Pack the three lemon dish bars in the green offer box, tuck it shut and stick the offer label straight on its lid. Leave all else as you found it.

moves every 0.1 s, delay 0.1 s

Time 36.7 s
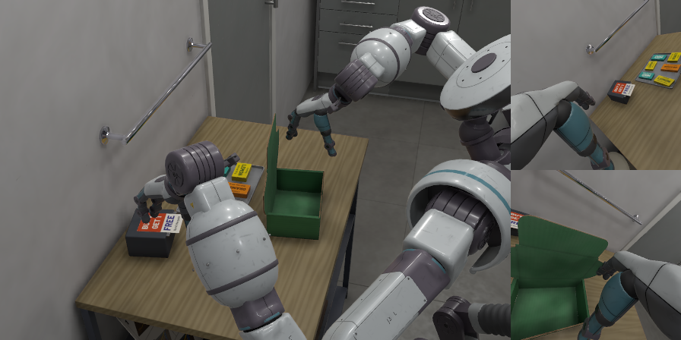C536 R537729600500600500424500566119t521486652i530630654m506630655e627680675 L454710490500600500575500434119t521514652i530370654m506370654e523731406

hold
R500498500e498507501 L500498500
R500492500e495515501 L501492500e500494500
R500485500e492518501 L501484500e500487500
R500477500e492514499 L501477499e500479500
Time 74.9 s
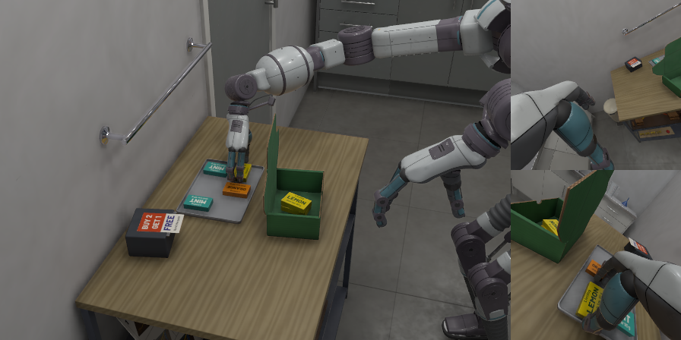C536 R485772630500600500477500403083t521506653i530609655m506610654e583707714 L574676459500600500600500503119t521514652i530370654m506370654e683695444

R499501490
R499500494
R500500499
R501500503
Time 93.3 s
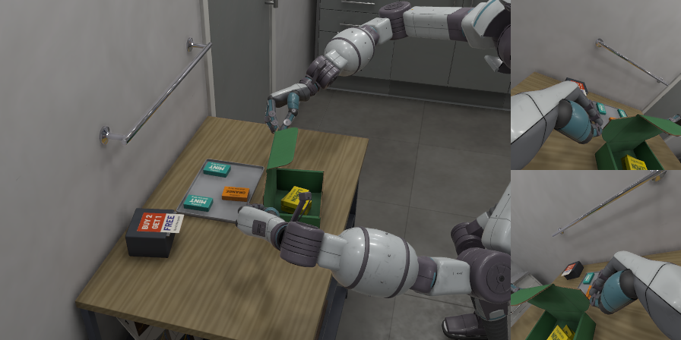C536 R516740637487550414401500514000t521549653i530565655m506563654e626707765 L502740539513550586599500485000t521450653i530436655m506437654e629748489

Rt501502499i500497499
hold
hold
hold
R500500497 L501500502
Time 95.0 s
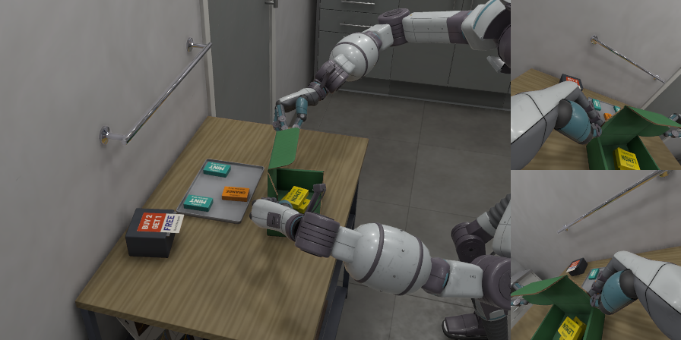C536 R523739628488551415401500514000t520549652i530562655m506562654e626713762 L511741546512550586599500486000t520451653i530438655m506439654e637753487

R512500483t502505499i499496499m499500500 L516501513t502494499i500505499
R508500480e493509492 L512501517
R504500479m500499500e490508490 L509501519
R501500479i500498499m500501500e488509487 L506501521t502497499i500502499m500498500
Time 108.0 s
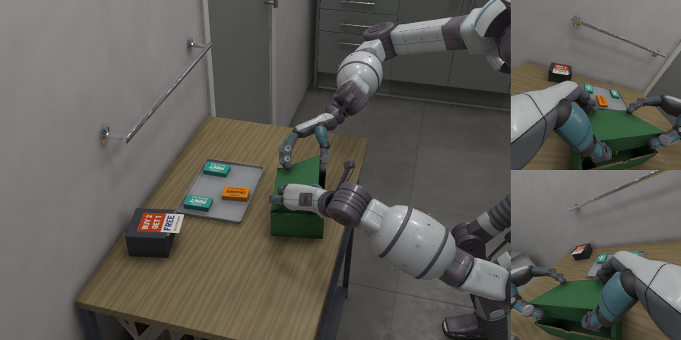C536 R534751603487564424401497515081t522510655i530606656m508615654e611720747 L530752568506565576599503489084t524494655i530395655m508385654e651755482

R504512499501500505500t500508499i500496499m498491500 L504514500501501504500t498492499i500502500m497508500
R501509499500500502500t500509499i500495499m498489500 L501511501501501501500t498492499i500503500m497510500
Rt500509499i500495499m498488500 Lt499491499i500505499m497512500
Rt499506500i500497500m498488501 Lt499491499i500505499m497513500
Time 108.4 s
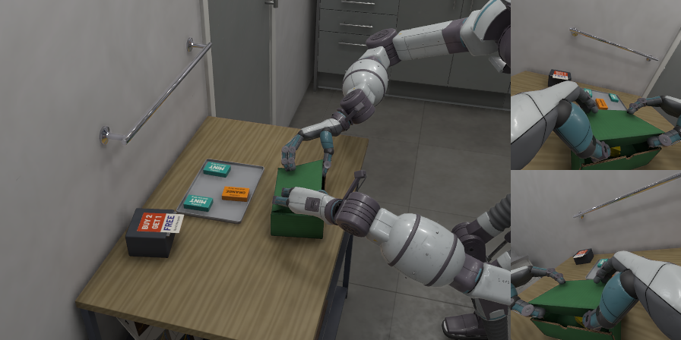C536 R536753603480563425402487516075t522513654i530601655m508616654e614726747 L531754568499564577599513490078t523490654i530398655m509385654e658759482

Rt499503500i501500500 Lt498494500i500503500
Rt499501499i500502500 Lt498497500i500499501
R500506499500499496500t499500500i500503500m498490500 L500507500t498499500m498511501
R504504498500499494500t499496500i500507500m498494500 L505505501499502493500t498502500i500493500m498507501
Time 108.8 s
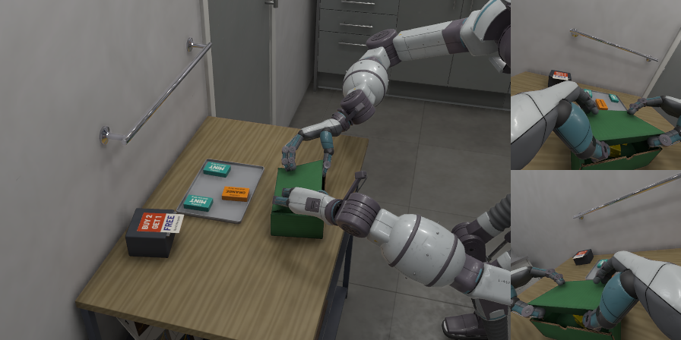C536 R536753603479563425402487516075t522512653i530601654m508614654e615727747 L531754568499564577599514490076t523490654i530401655m509386654e658760483

R508501497499499493500t500489501i500514501m498502501 L508502501499502492500t498510500i500485500m498499501
R507497497499499493500t500485500i500518500m498507500 L508498501499501492500t499514500i500481500m498494501
R504493497t501486499i500514499m497507500e494489501 L504495502t501513499i500484499m497494500
R500493498t500492499i500508499m497505499 L501494501500501497500t501508499i500491499m497496500
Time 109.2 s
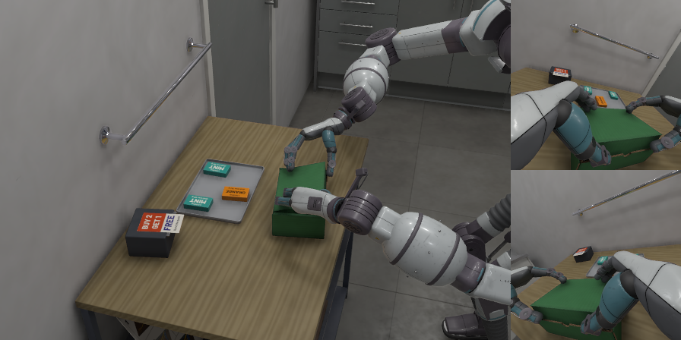C536 R538752602483564425402492516099t521499654i530617655m507619655e614726747 L534754568503564577599508490100t521502654i530384655m508379655e658758481

R499498500m499502500 L500497501500501498500t500503500m497498500
R499507501500500496500 L499506500500501496500i500499500m499500500
R499513501499500493500 L499512500500500493500t500499500
R498513500499500493500 L498514500499500493500
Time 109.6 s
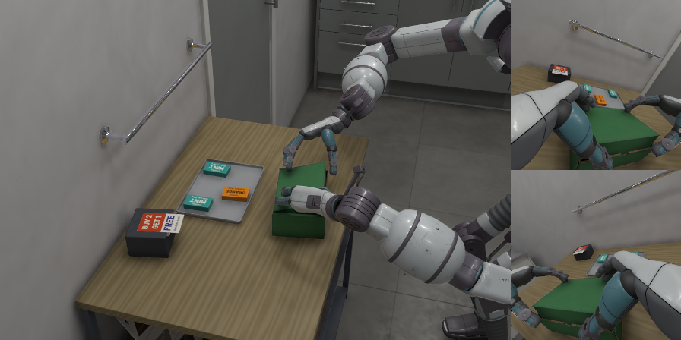C536 R538752602486564425401496515108t521493653i530622654m506623654e613723747 L533753568506564577599504489109t521507653i530378654m507377654e657757480

R498513500500500495500 L499513500499500494500
R499509499500500497500 L499509501
R500507499 L499507501
R499497498m496500501e496493501 L499498501m496501501
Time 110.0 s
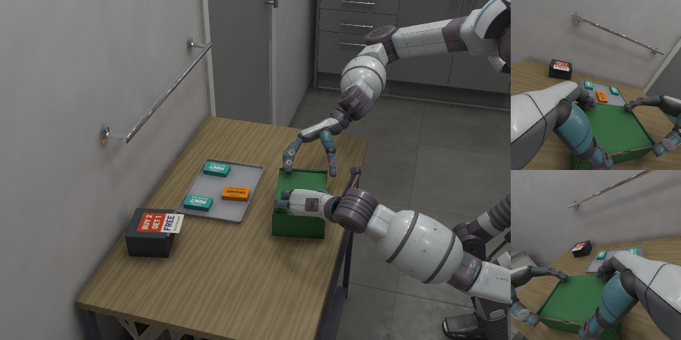C536 R538754603488564424401500515108t521493653i530622654m509622654e613723747 L534755568508564576599501489108t521506653i530378654m509377654e655756481

R498488499e493488501 L499489501
R499487499m496499500 L499488501m495502501
Rm499500500 Lm498501500
Rm501500500 Lm501500500
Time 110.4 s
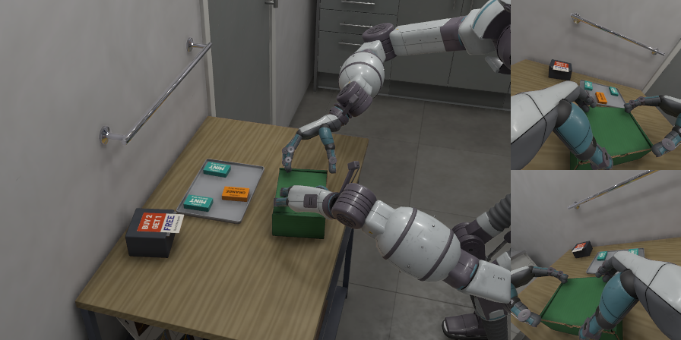C536 R537751602490564424401502515108t521493653i530622654m505622655e611721747 L533752568510564576599498489107t521506653i530378654m505379655e654755480

hold
R499501500 Lm501499500
hold
hold
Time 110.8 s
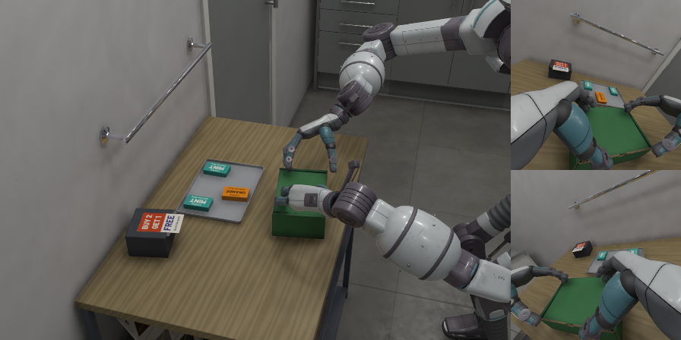C536 R538751602490564424401502515108t521493653i530622654m506622655e611720747 L533752568510564576599498489107t521506653i530378654m506378655e653755480

R500500500
hold
R499501500
hold
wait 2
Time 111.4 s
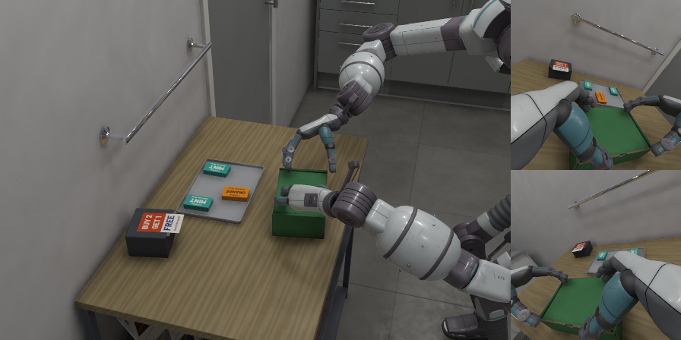C536 R537751602490564424401502515108t521493653i530622654m506622655e611720747 L533752568510564576599498489108t521506653i530378654m506378655e653755480

R501498500t500504500i500495500m500497500 L500498500t500495500i500504500m500503500
R500495502t500508500i500492500m500493500 L499495499499500500500t500492500i500508500m500506500
R497491506501499500500t500510500i500489500m500490500 L492491497497499502500t500489500i500510500m500510500
R491488511503497500500t500511500i500490500m500489500 L484489495495498505500t500489500i500511500m500511500
R482486517505495500500t500511500i500489500m500489500 L472490494492497508500t500489500i500511500m500511500
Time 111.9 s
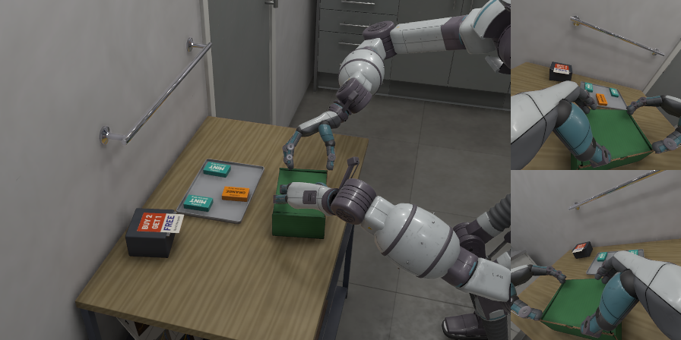C536 R537748604490565425401502514091t521502653i530612654m506614655e611719748 L531749567508566574599499490090t521497653i530387654m506386655e652754480

R474488520507494500500t500512500i500489500m500489500e494467508 L462493494489495511500t500489500i500511500m500511500
R471490522507494501500t500511500i500489500m500489500e494467507 L455496495487494512500t500488500i500511500m500511500
R473492520507495501500t500510500i500489500m500489500 L454499495487494513500t500489500i500511500m500511500
R481495515505496500500t500510500i500489500m500489500 L454501494486494513500t500491500i500511500m500511500
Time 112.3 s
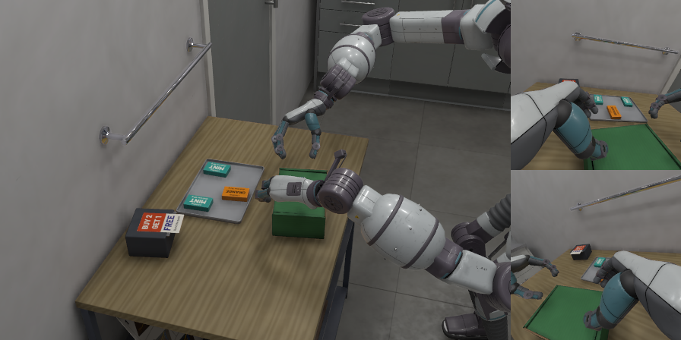C536 R527744612496571430400500507064t521516653i530599654m506600655e609707751 L515747565493577564599513495063t521483653i530401654m506399655e643752482

R488496508503498500500t500509500i500489500m500489500 L454501493486494514500t500491500i500511500m500511500
Rt500509500i500494500m500489500 L455503492486494514500t500491500i500506500m500511500
Rt500509500i500496500m500495500 L456506493487494513500t500492500i500505500m500506500
Rt500499500i500499500m500499500 L457509493486494513500t500498500i500504500m500504500
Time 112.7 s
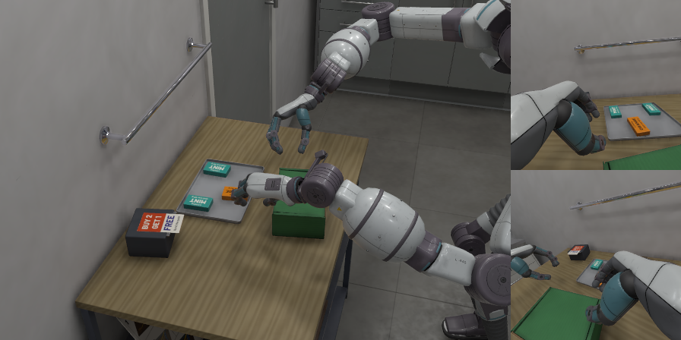C536 R523743615497574433400500504040t521526653i530588654m506587655e608703752 L496748561474584548595530498039t521472653i530412655m506413655e634751489

Rt501503499i500494499m500498499 L457509493486494514500t500497500i500503500
R500500500t500501500i500498500m500498500 L458511493486494514500m500502500
Rt500502500i500501500m500499500 L458511493486494514500t499500500m500501500
Rt500506500i500498500m500498500 L458512494486494514500t500499500i500501500
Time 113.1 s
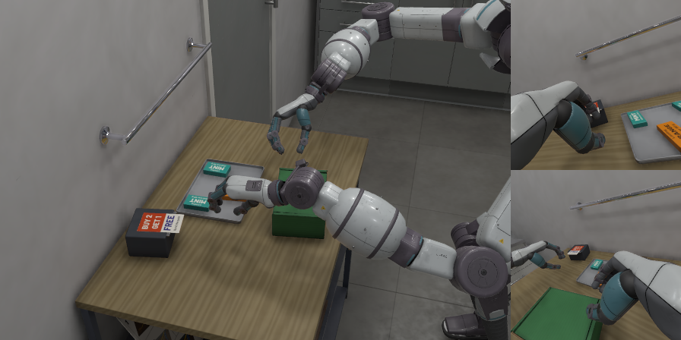C536 R523743615497574433400500504034t522530653i530584654m506585654e608703752 L478752558456585530588547498033t521469653i530416655m506416655e626753497

Rt500501500i500500501m500499500 L459513494487493514500i501500500
Rt500503500i500498500 L463513495488494513500
Rt500499500i500501500 L469513497489495511500
L479509499492496508500
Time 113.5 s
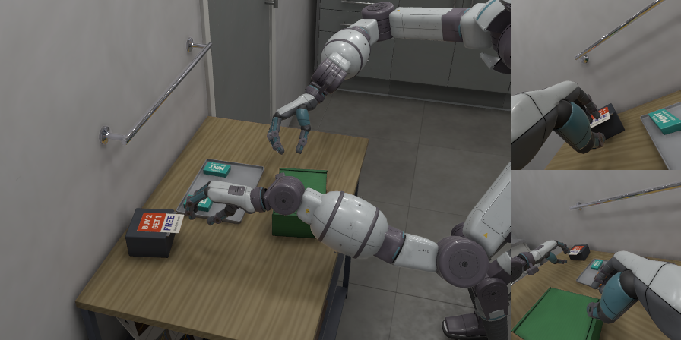C536 R523743615497574433400500504031t522532653i530584655m506584654e608703752 L461756556440579512579561495033t521469653i530416655m506416655e620756508

L488507500495498505500i499500500
L495503500
L498502499499499501500
L500500500
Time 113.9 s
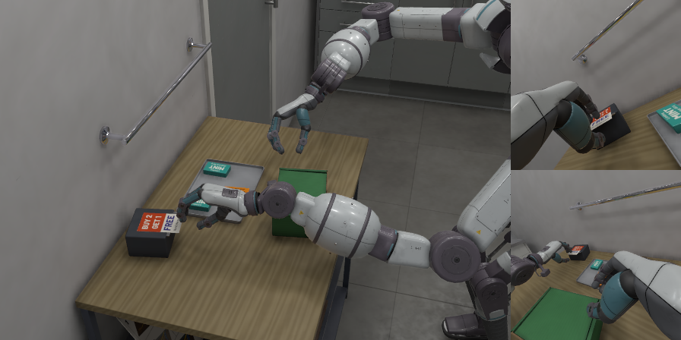C536 R523743615497574433400500504032t521532653i530585654m506584654e608703752 L456758555435576506575565493033t521469653i530416655m506416655e618758514

hold
hold
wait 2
R501500500
hold
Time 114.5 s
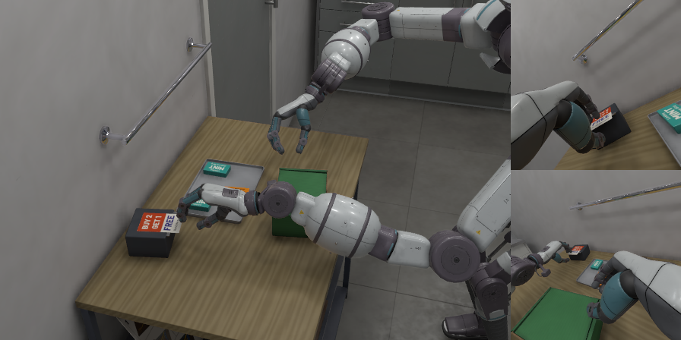C536 R523743615497574433400500504032t521531653i530585654m506584654e608703752 L456758555435576506575565494033t521469653i530416655m506416655e618758515

hold
hold
L497501500
L494502501
L489503502500501500500
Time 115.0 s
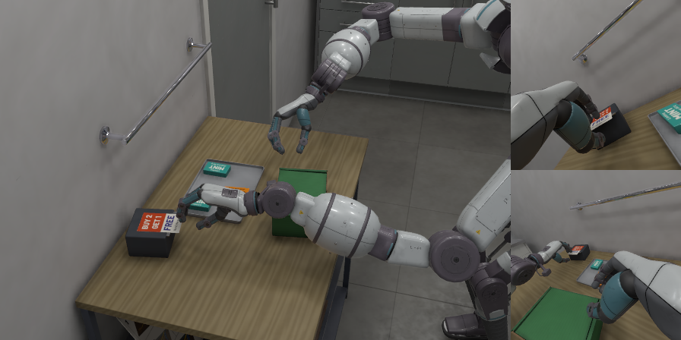C536 R523743615497574433400500504032t521531653i530585654m506584654e608703752 L456758555435576506575565494033t521469653i530416655m506416655e618758515

L486504502
L485503501
L487503501
L488503501
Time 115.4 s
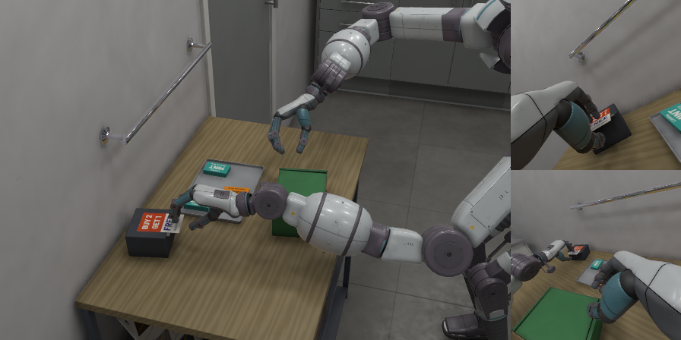C536 R523743615497574433400500504032t521531653i530585654m506584654e608703752 L450760556435576506575565493033t521469653i529416655m506416655e614756517

L490501501
L493501501
L496501500
L498500500
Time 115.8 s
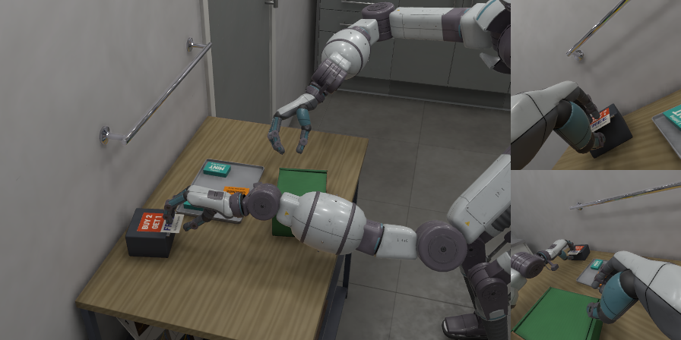C536 R523743615497574433400500504032t521531653i530585654m506584654e608703752 L447760557435576506575565493033t521469653i529416655m506416655e611754519

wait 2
Rt500501500i500499500m500498500 Lt500498500i500501500m500502500
Rt500504500i500496500m500495500 Lt500495500i500505500m500506500
hold
Rt500504500i500496500m500495500 Lt500496500i500505500m500506500
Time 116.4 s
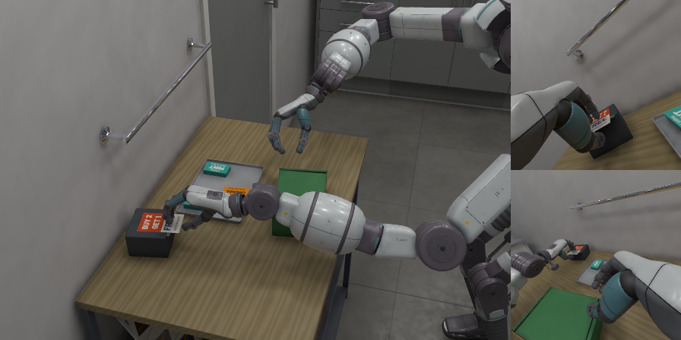C536 R523743615497574433400500504030t522533653i530583654m506582655e608703752 L446760557435576506575565493029t521467653i529417655m506418655e610753520

Rt500503500i500496500m500495500 Lt500496500i500505500m500506500
Rt500503500i500496500m500495500 Lt500496500i500505500m500506500
Rt500503500i500496500m500495500 Lt500496500i500505500m500506500
Rt500504500i500496500m500495500 Lt500496500i500505500m500506500
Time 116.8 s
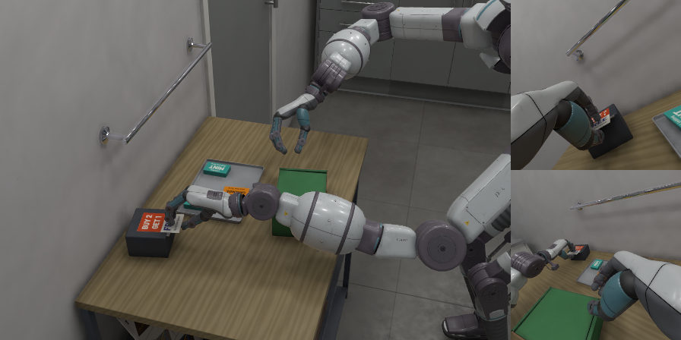C536 R523743615497574433400500504020t522537653i530578654m506576655e608703752 L446760557435576506575565493017t522462653i529424655m506426655e610753520

Ri500496500m500495500 Lt500496500i500505500m500506500
Rt499504500i500496500m500495500 Lt500495500i500505500m500501499
Rt499504500i500495500m500495500 Lt500499500i500505500
Rt500504500i500495500m500495500 L499502500i500506500
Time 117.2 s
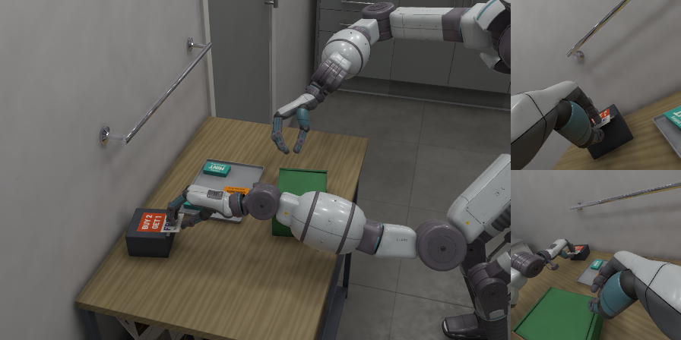C536 R523743615497574433400500504010t522541653i530574654m506570655e608703752 L447760557435575506575566493010t522459654i529429655m506429656e610753520

Rt500504500i500495500m500496500 Lt500496499i500502499m500503499
Rt500504500i500495500 Lt500490497i500503498m500503499
Rt500504500i500495500 Li500501498
Rt500504500 L499500500i500503499m500504499
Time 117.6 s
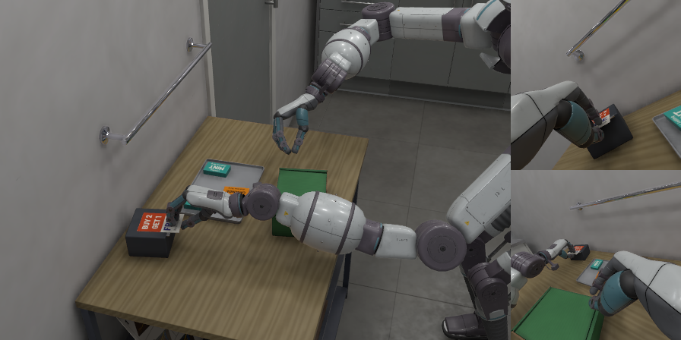C536 R523743615497574433400500504000t521546653i530568655m506565655e608703752 L447760557435576506575566493008t521459654i529432654m506429655e610753520

Rt500504500 L498499500t501494499
Rt500501499i500498499 L496496500i500505499
Rt500506498i500495498m500498499 L495492500t501494499
Rt501510496i500492497m500496498 L493489500t501493498i500505498
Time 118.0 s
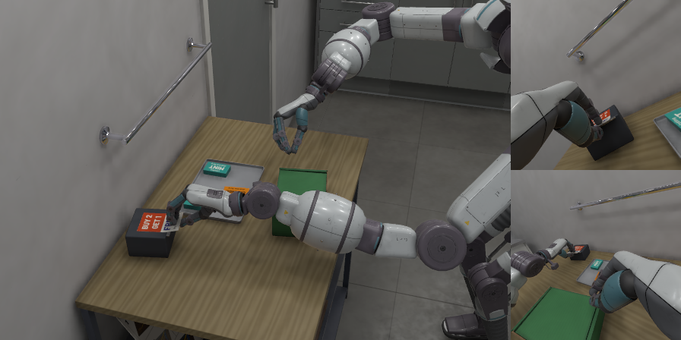C536 R523743615497574433400500504000t521549653i530565655m506564655e608703752 L446759557435575506575566493003t521455653i530433654m505431654e610753520

Rt500504499i500497499m500499499 L492487501t500493498i500505498m500502499
Rt501502500 L493486501i500506498
L494483501t500494499m501503499e492488496
L494481501t501493498i500506497e491487496
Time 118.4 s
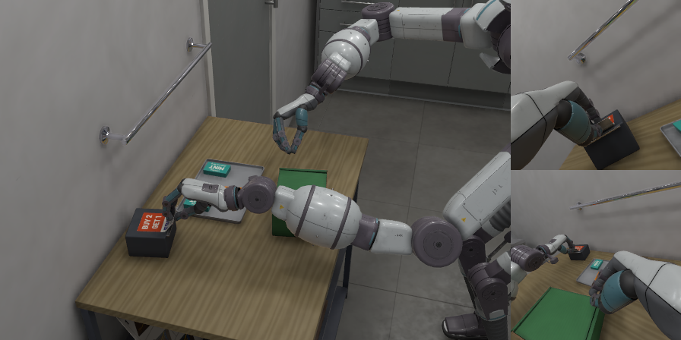C536 R523743615497574433400500504000t521550653i530564654m506563654e608703752 L443754557435576506575565493000t521451652i530434654m505433654e607750520

L493479501t501492498i499507497
L491478501t501491497i499508497m500504498
L491476501
L494477502i500508497
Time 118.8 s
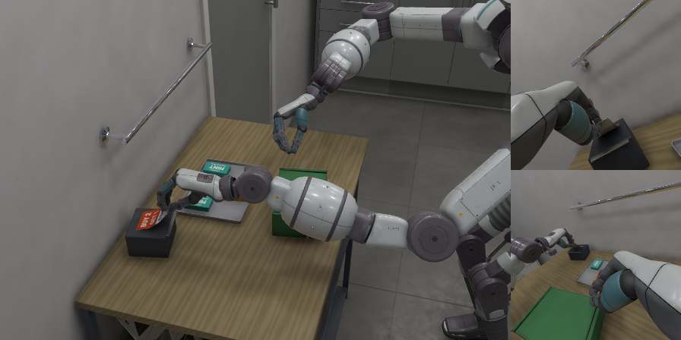C536 R523743615497574433400500504000t521549653i530564654m506563654e608703752 L441746557435576506575565493000t522451652i529435653m506434654e603745519

L500479503
L513483506500500501500
L527486510
L541492515500501502500
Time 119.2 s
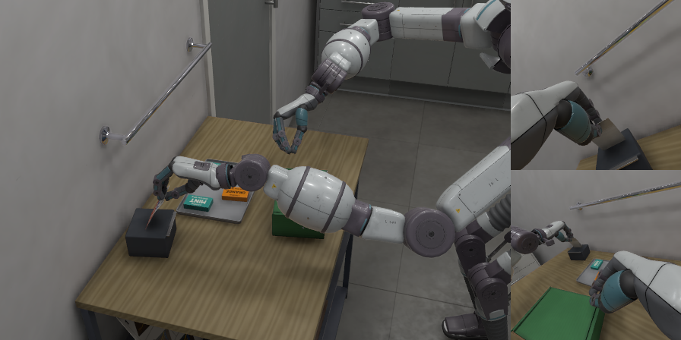C536 R523743615497574433400500504000t521549653i530564654m506563654e608703752 L441737559435575506575566493000t522451652i530435654m506434654e601742519

Rt500502499i500498499 L549494517500501503500
L553498518
L554497518500500502500e533527491
L554498519500501502500
